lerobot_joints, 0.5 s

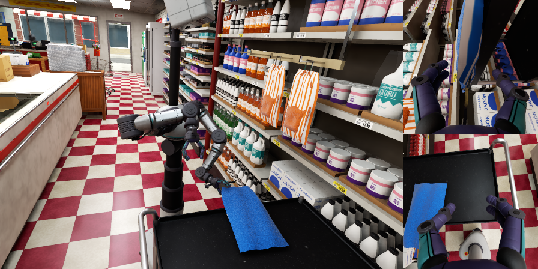R joints 154 75 52 125 75 100 -5, 311 -345 1175, 46 -45 -76, -71 -71 0, 40, tips 0 -26 96, 8 25 97, -8 25 97. L joints 65 -13 44 74 -15 86 -50, 372 -86 899, 96 -25 -9, -7 8 -99, 56, tips 0 34 95, 8 -33 96, -8 -34 97. Torso joints 403. Camera 648 -1001 1560, -40 84 -37, 88 46 8
{"right_j1.pos": 154.1, "right_j2.pos": 74.9, "right_j3.pos": 51.7, "right_j4.pos": 125.5, "right_j5.pos": 75.0, "right_j6.pos": 100.4, "right_j7.pos": -5.3, "right_grip.pos": 47, "right_thumb_x.pos": 0.0, "right_thumb_y.pos": -25.9, "right_thumb_z.pos": 95.9, "right_index_x.pos": 7.6, "right_index_y.pos": 24.8, "right_index_z.pos": 96.6, "right_middle_x.pos": -7.6, "right_middle_y.pos": 25.1, "right_middle_z.pos": 96.7, "left_j1.pos": 65.4, "left_j2.pos": -12.7, "left_j3.pos": 43.6, "left_j4.pos": 74.1, "left_j5.pos": -15.0, "left_j6.pos": 86.2, "left_j7.pos": -50.4, "left_grip.pos": 67, "left_thumb_x.pos": 0.0, "left_thumb_y.pos": 33.7, "left_thumb_z.pos": 95.5, "left_index_x.pos": 7.6, "left_index_y.pos": -33.5, "left_index_z.pos": 96.5, "left_middle_x.pos": -7.6, "left_middle_y.pos": -33.5, "left_middle_z.pos": 96.8, "t1.pos": 402.7}

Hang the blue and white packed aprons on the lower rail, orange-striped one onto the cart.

{"right_j1.pos": 154.1, "right_j2.pos": 74.9, "right_j3.pos": 51.7, "right_j4.pos": 125.5, "right_j5.pos": 75.0, "right_j6.pos": 100.4, "right_j7.pos": -5.3, "right_grip.pos": 47, "right_thumb_x.pos": 0.0, "right_thumb_y.pos": -25.7, "right_thumb_z.pos": 96.4, "right_index_x.pos": 7.6, "right_index_y.pos": 25.1, "right_index_z.pos": 96.6, "right_middle_x.pos": -7.6, "right_middle_y.pos": 25.3, "right_middle_z.pos": 96.7, "left_j1.pos": 64.4, "left_j2.pos": -15.0, "left_j3.pos": 43.6, "left_j4.pos": 62.8, "left_j5.pos": -14.3, "left_j6.pos": 77.2, "left_j7.pos": -48.7, "left_grip.pos": 67, "left_thumb_x.pos": 0.0, "left_thumb_y.pos": 33.1, "left_thumb_z.pos": 95.5, "left_index_x.pos": 7.6, "left_index_y.pos": -33.2, "left_index_z.pos": 96.5, "left_middle_x.pos": -7.6, "left_middle_y.pos": -33.7, "left_middle_z.pos": 96.8, "t1.pos": 402.7}
